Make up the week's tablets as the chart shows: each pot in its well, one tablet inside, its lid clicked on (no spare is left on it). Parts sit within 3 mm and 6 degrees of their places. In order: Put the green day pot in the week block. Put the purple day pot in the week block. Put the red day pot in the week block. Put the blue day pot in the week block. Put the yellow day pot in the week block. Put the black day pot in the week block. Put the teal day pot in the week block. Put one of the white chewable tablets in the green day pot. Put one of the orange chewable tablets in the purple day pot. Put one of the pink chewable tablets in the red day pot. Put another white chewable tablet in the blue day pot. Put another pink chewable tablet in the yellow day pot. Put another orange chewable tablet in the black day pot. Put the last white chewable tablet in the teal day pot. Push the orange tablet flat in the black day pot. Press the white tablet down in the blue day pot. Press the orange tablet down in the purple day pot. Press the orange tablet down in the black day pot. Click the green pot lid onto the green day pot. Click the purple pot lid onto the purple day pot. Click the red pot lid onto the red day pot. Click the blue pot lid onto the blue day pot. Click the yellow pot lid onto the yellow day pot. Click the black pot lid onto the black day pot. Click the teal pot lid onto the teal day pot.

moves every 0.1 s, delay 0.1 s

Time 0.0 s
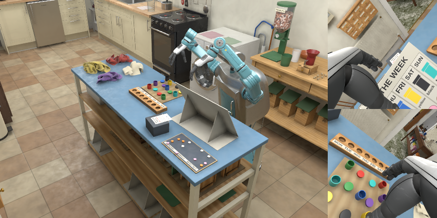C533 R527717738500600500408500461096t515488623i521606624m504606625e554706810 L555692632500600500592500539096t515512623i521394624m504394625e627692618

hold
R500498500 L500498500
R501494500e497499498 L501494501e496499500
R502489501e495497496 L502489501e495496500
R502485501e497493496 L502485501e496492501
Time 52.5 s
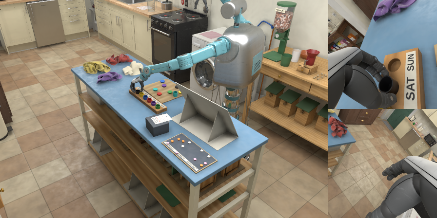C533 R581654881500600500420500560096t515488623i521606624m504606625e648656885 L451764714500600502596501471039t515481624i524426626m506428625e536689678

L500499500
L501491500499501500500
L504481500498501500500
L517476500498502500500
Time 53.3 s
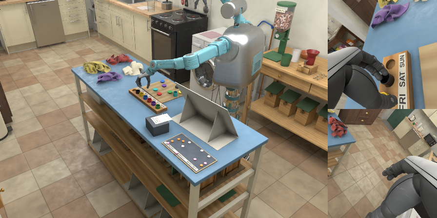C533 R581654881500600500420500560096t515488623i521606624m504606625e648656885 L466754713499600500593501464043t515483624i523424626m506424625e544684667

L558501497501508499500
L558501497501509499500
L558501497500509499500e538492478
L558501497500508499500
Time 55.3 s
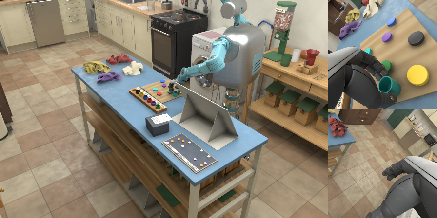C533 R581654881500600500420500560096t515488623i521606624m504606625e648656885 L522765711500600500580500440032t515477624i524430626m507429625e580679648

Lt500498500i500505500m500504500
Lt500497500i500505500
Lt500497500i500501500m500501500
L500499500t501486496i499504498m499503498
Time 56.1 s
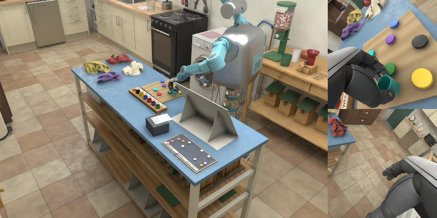C533 R581654881500600500420500560096t515488623i521606624m504606625e648656885 L521760711500600500580500441025t516472624i524431625m506431624e580677648

L458475508499495500500e476503507
L451482509500494500500
L447488510500493500500
L446492510500493500500
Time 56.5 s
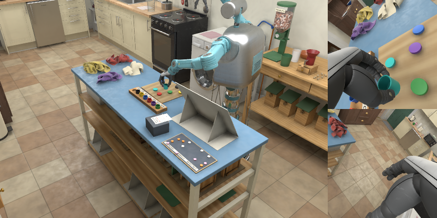C533 R581653881500600500420500560096t515488623i521606624m504606625e648656885 L502751714501600500585500447025t516472624i524432625m506431625e570677650

L446496511500493501500
L446498511500493501500
L445500510500493501500
L445502510499492501500
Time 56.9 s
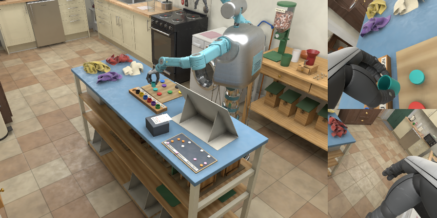C533 R581654881500600500420500560096t515488623i521606624m504606625e648656885 L479749719501600501590499456025t516472624i524432625m506431625e554681659

L446504510499492501500
L446506510500493501500
L449511508500494501500
L454516507499494502500
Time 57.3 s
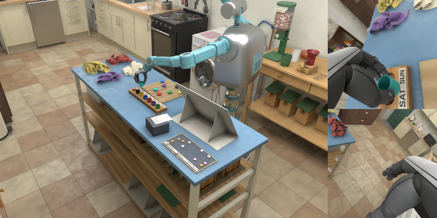C533 R581654881500600500420500560096t515488623i521606624m504606625e648656885 L456751723501600501594499466025t516472624i524432625m506431625e539685674

L468517505499495502500
L483516502e490506520
L493510499
L498503499
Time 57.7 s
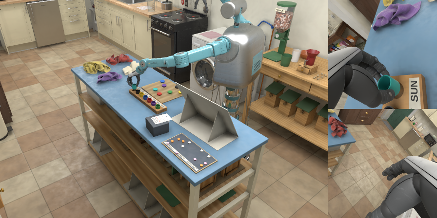C533 R581654881500600500420500560096t515488623i521606624m504606625e648656885 L444757725501600500596500471025t516472624i524432625m506431625e530690687

hold
hold
L500501500
L500503500499500501500
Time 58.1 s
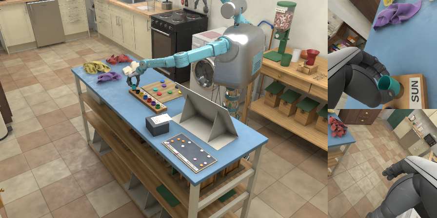C533 R581654881500600500420500560096t515488623i521606624m504606625e648656885 L444758725500600500596500471025t516472624i524432625m506431625e530690688

L501505500499500502500
L501505500
L501505499
L500506500
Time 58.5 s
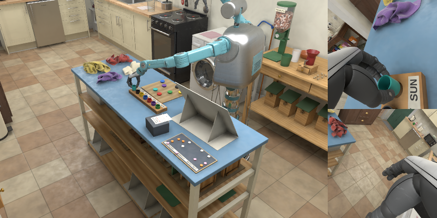C533 R581654881500600500420500560096t515488623i521606624m504606625e648656885 L444760725498600499596502471025t516472624i524432625m506431625e530690687

L500506500
L500506500
L500506499
L500506499
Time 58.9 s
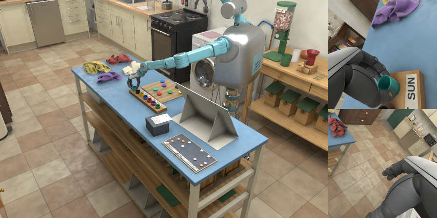C533 R581654881500600500420500560096t515488623i521606624m504606625e648656885 L444762725498600499596502471025t516472624i524432625m506431625e530691688

L500505500t501485496i498508498m500508497
L500504500t500496499i499502499m500502499
L500503500t500501500i500499500m500499500
Lt500501500i501499500m500499500
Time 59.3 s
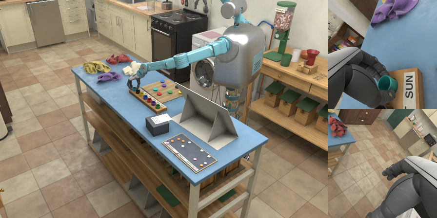C533 R581654881500600500420500560096t515488623i521606624m504606625e648656885 L444764725498600499596502471027t516473624i524431625m506431625e530692689

Lt500501500i500498500m500498500
Lt500502500i500498500m500498500
Lt500507500i500494500m500494500
Lt500508500i500495500
Lt500506500m500497500
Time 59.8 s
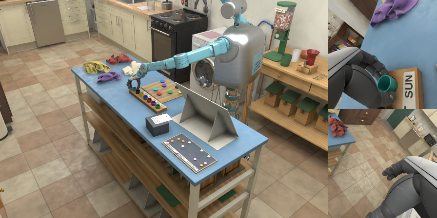C533 R581654881500600500420500560096t515488623i521606624m504606625e648656885 L444765724498600499596502471037t515478624i524426625m506426625e530692689

L500497500
L500488501500499499500
L501476502501498498500
L503461503
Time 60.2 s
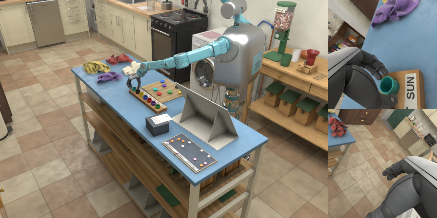C533 R581654881500600500420500560096t515488623i521606624m504606625e648656885 L444761725499600499596501472043t515482624i524424625m506424625e530692688

L505451503500498499500
L505446504500497500500
L505445505500497500500
L505444505500497500500e502482495
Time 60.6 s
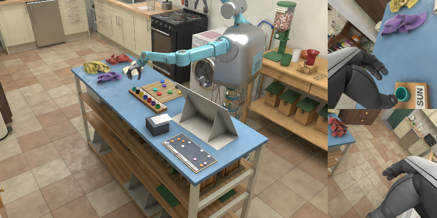C533 R581654881500600500420500560096t515488623i521606624m504606625e648656885 L446740726499600500597501475043t515482624i524424625m506424625e532685684

L505444505500497499500
L505445504500497499500
L505445505500497500500
L505445504500497500500
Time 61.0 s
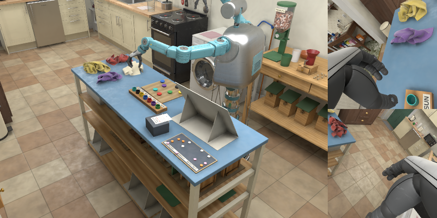C533 R581654881500600500420500560096t515488623i521606624m504606625e648656885 L449716728500600500598500480043t515482624i524424625m506424625e532678683

L505445505499497500500
L505447505499497500500
L504452504500497499500e495480515
L503464503e497482512
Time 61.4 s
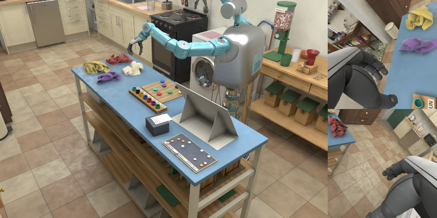C533 R581654881500600500420500560096t515488623i521606624m504606625e648656885 L451693730500600500599500484043t515482624i524424625m506424625e531672687

L502478502500499500500
L501491501
hold
L500500500
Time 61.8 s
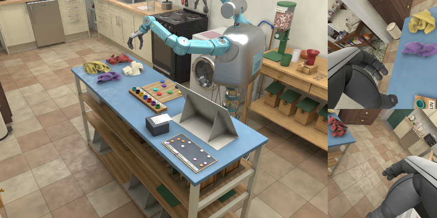C533 R581654881500600500420500560096t515488623i521606624m504606625e648656886 L451685731500600500599500486043t515482624i524424625m506424625e530667690

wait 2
B496501499
B490501496
B484502493
B479503491
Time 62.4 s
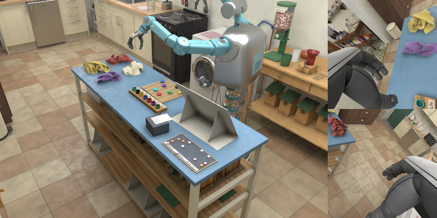C533 R582654881500600500420500561096t515488623i521606624m504606625e650656884 L452685731500600500599500485043t515482624i524424625m506424625e531667689

B473504489
B468504487
B463505485
B458506483
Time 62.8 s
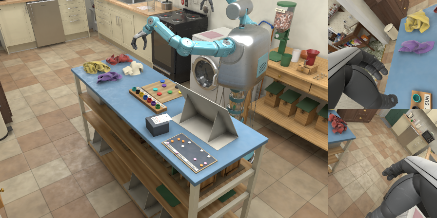C533 R594654874500600500422500563096t515488623i521606624m504606625e663656876 L460685729500600500598500482043t515482624i524424625m506424625e537667685

B453506480
B449507478
B445508477
B441509476
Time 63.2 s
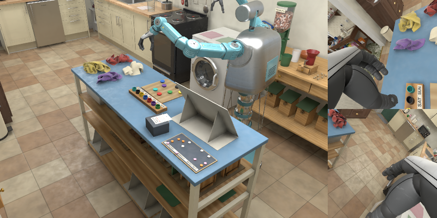C533 R616654862500600500426500568096t515488623i521606624m504606625e684656859 L473685725500600500597500476043t515482624i524424625m506424625e547667677

B438509475
B436509474
B434510473
B432510471
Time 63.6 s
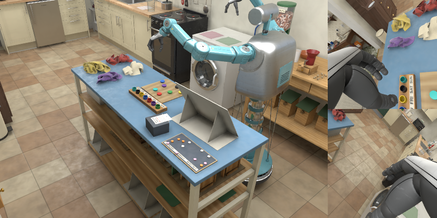C533 R643654844500600500432500573096t515488623i521606624m504606625e711656836 L490685718500600500595500468043t515482624i524424625m506424625e560667664

B430510471
B429511471
B429511471
B430511471
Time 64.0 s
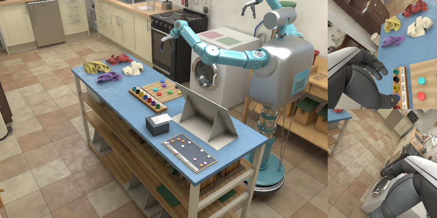C533 R673654821500600500439500579096t515488623i521606624m504606625e739656807 L508685710500600500592500460043t515482624i524424625m506424625e573667649

B431510471
B431510471
B432510472
B435510473
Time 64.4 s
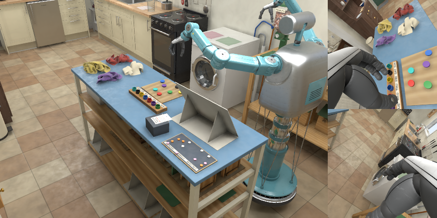C533 R699654795500600500446500584096t515488623i521606624m504606625e764656775 L526685699500600500588500452043t515482624i524424625m506424625e585667633

B438509474
B440509475
B443508477
B447508478
